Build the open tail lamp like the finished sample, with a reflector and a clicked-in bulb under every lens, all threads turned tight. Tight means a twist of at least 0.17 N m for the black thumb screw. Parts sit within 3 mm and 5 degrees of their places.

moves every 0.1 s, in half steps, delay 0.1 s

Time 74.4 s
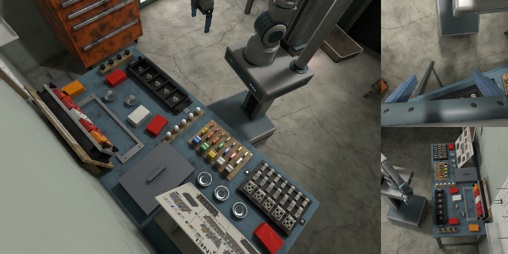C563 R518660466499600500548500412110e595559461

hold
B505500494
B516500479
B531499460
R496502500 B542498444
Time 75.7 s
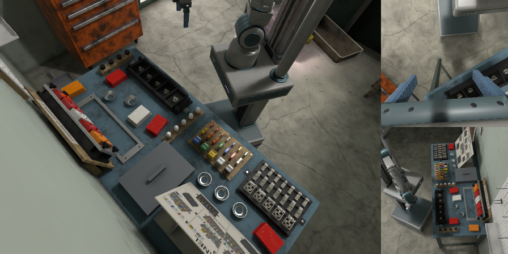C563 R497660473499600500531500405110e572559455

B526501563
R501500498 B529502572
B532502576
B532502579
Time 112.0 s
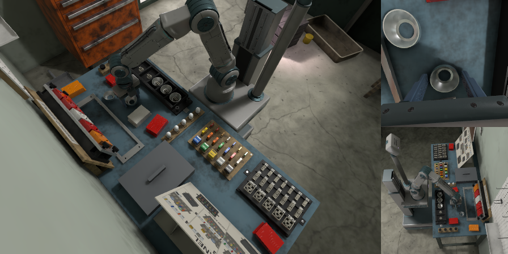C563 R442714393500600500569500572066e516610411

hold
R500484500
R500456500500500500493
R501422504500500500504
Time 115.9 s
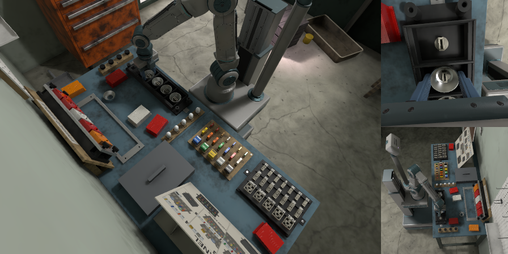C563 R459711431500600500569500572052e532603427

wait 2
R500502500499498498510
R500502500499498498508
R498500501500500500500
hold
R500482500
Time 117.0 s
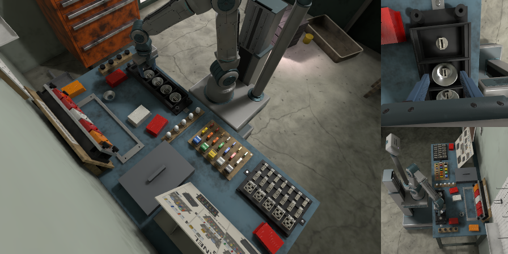C563 R457703430499600500571500570060e535602428

R394482422500552500500
R390498420500558500500
R389504418500560500500
R393510420500556500500
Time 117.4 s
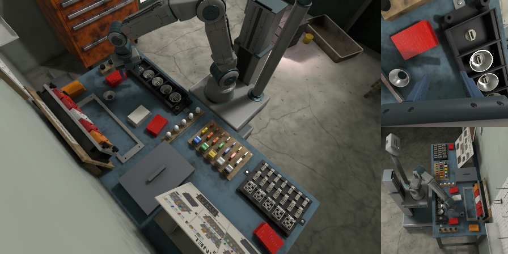C563 R438698415500600500591500542060e520607419

R399518423500550500500
R418534441500540503500
R453552466500524503500
R483550489498512501500
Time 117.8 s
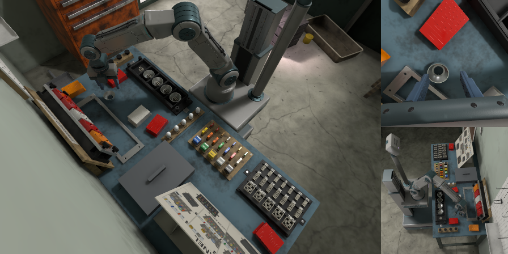C563 R418702400501600500600499508060e502618408

hold
R498508501
hold
hold
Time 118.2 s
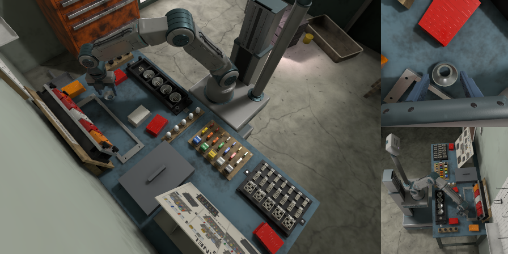C563 R415708399500600500600500502060e498621406

hold
R502512499500500500506
R502526499
R502528499
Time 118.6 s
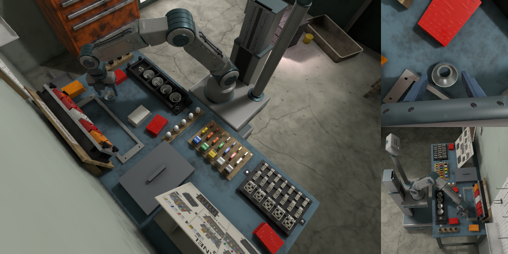C563 R416710398500600500600500502066e498621406

R500520500
hold
R500504500
hold
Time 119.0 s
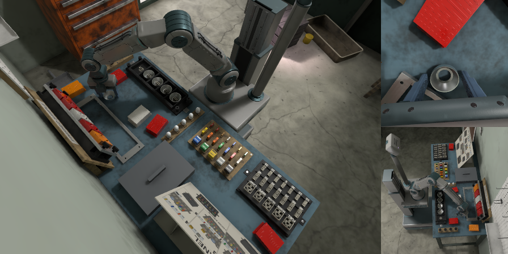C563 R416713398500600500600500502066e497622406

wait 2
R500500500501500502480
hold
R502500499500500500500
R500500500
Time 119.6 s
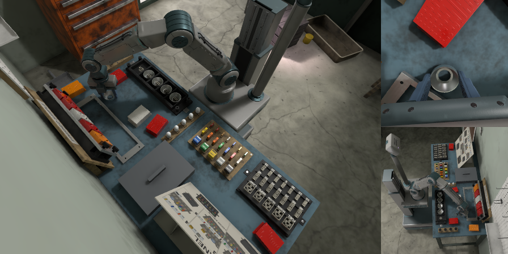C563 R416713398500600500600500502052e497622406

R500484500
R500456500500500500493
R503422503500498500500
R505396509500494500500e530478511
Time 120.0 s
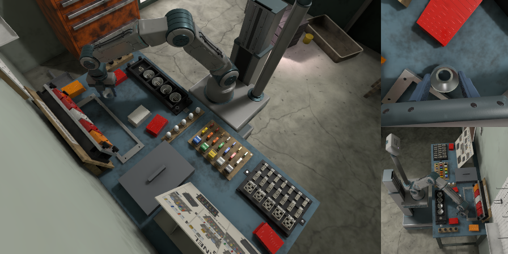C563 R416708398500600500600500502052e498621406

R523404533500482500500
R548436566500466500500
R571472597500454500500
R579492606499446498500
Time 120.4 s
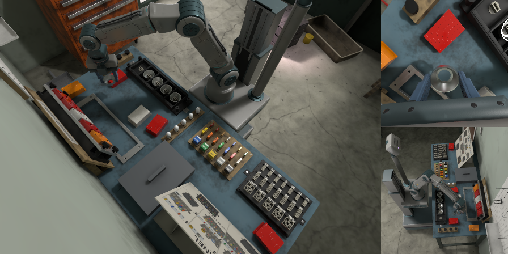C563 R422692408499600500598501519052e506614411

R579502606500444497500
R578504607502444499500
R575510601502446499500
R570522592500452500500
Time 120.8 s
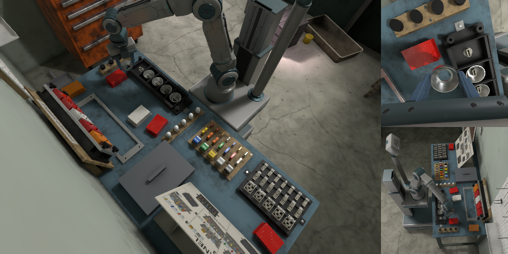C563 R438692430500600500583500555052e520606423

R552540571500464500500
R528554539500480500500
R509548514502492499500
R500528503
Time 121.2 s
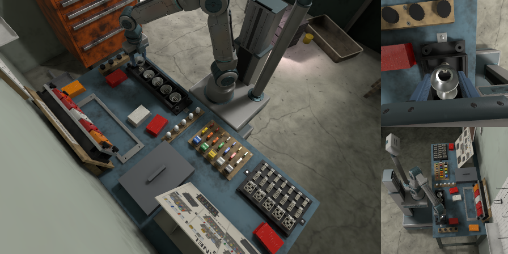C563 R447700442500600500570501572052e526604428

R500506500
hold
hold
hold
R500520500
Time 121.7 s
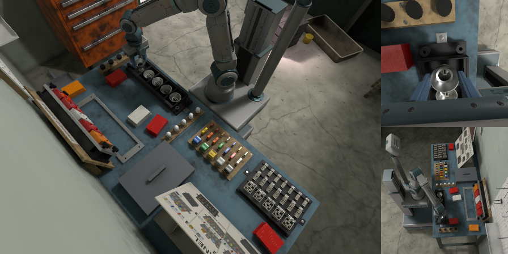C563 R447702442500600500569500572052e525605428

R500538500
R500540500
R500526500
R500516500
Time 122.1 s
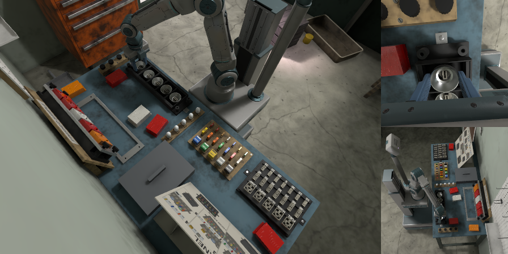C563 R447708442500600500569500572052e522606427

R500510500
R500506500
hold
hold
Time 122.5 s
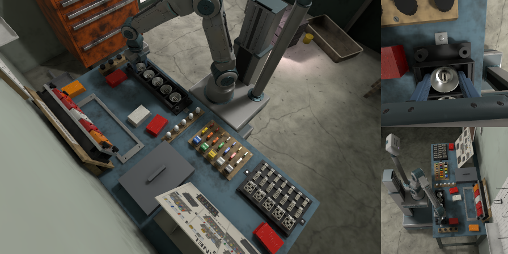C563 R447710442500600500569500572052e521606427

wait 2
R500500500500498500510
R500500500500498500508
R500500500500500500500
hold
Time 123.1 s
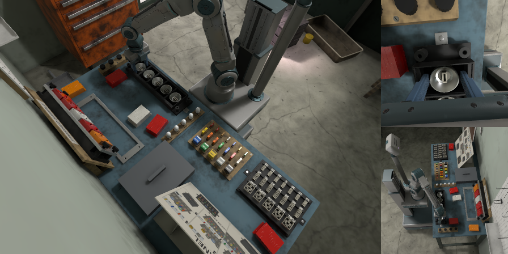C563 R447710442500600500569500573060e521606427

R500484500
R500456500
R514434488
R538426468
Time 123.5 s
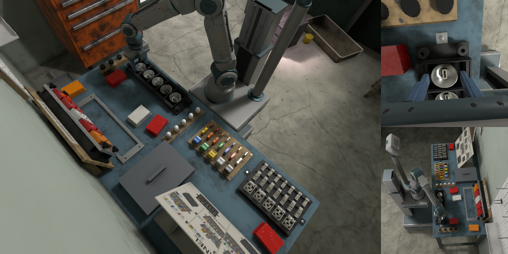C563 R447705442500600500569500572060e523605427

R566444444500502500500
R587472426500504500500
R598496417500504500500
R601504415500504500500
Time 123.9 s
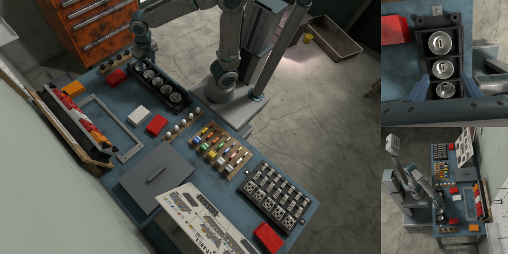C563 R459696432499600500570500571060e540602430

R602504416499504498500
R601504415499504498500
R601504415499504498500
R601506415499504498500
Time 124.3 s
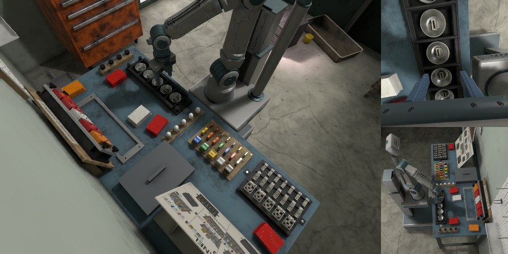C563 R482696412499600500572501569060e558601435

R601506415500504497500
R601504415500504497500
R599504416500504500500
R595504420
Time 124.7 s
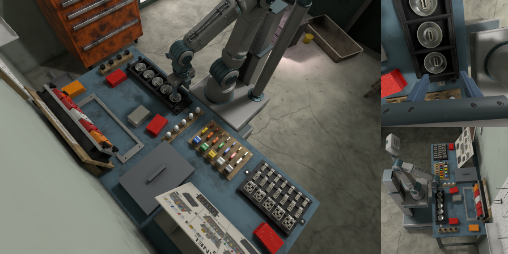C563 R503697395500600501574500567060e568603440

R584504429499504498500
R567502440
R545502460
R522500479
